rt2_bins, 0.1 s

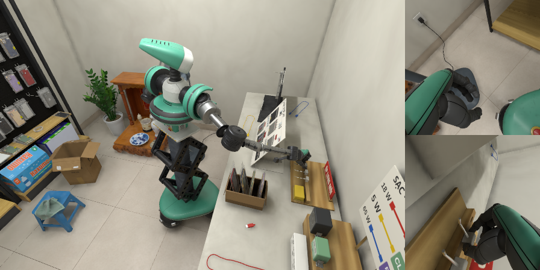R 335 -731 912, 30 -53 -79, 86 51 -1, 9, tips 15 29 124, 16 64 125, 6 43 68, -9 40 61, -21 40 55. L 225 275 557, -24 -23 -94, -94 -18 28, 17, tips 15 -31 124, 24 -62 125, 6 -62 125, -10 -40 66, -21 -39 60. Base. Camera -621 -959 1828, 50 59 -63, 73 -68 -5

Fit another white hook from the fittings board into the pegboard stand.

0 129 126 139 128 128 128 255 128 127 128 128 129 128 128 128 128 128 128 128 128 128 128 128 128 128 128 128 128 209 128 128 128 128 128 128 128 128 128 128 128 128 128 128 128 128 128 128
